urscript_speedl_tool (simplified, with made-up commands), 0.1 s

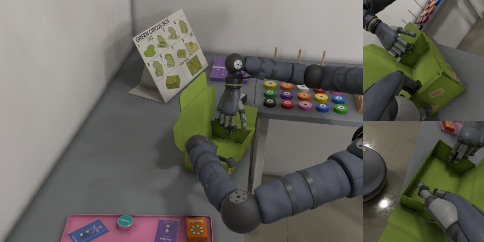R 211 898 1400, 26 94 21, -42 31 -85, 0, tips 64 96 79, 23 80 105, 5 84 111, -13 79 105, -32 68 91. L 83 924 1173, -13 97 23, -41 16 -90, 3, tips 17 -41 121, 24 -58 125, 5 -60 123, -11 -45 58, -22 -42 51. Base. Camera 962, 0 54 84, 100 -1 0

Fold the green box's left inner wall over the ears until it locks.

right: speedl(in_tool([0.000, 0.000, 0.000, 0.00, 0.00, 0.00]), a=5)
right: rq_move(255)
right: set_thumb([0.000, 0.000, 0.000])
right: set_index([0.000, 0.000, 0.000])
right: set_middle([0.000, 0.000, 0.000])
right: set_ring([0.000, 0.000, 0.000])
right: set_little([0.000, 0.000, 0.000])
left: speedl(in_tool([0.002, -0.003, 0.000, 0.27, 0.04, -0.02]), a=5)
left: rq_move(255)
left: set_thumb([0.000, 0.000, 0.000])
left: set_index([0.000, 0.000, 0.000])
left: set_middle([0.000, 0.000, 0.000])
left: set_ring([0.000, 0.000, 0.000])
left: set_little([0.000, 0.000, 0.000])
set_base([0.000, 0.000, 0.00])
